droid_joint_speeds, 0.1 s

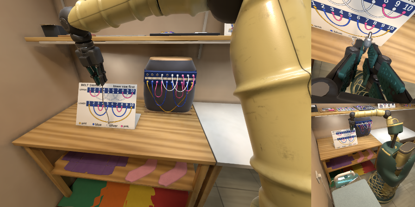R joints 147 1 58 80 -44 -79 75, 705 173 1142, 26 -8 -96, -26 -97 1, 12. Torso joints 413. Head -9 28. Camera 140 -14 1290, 87 -14 -47, -16 -99 0

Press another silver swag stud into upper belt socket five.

[0.00, 0.00, 0.00, 0.00, 0.00, 0.00, 0.00, 1.00, 0.000, 0.00, 0.00]
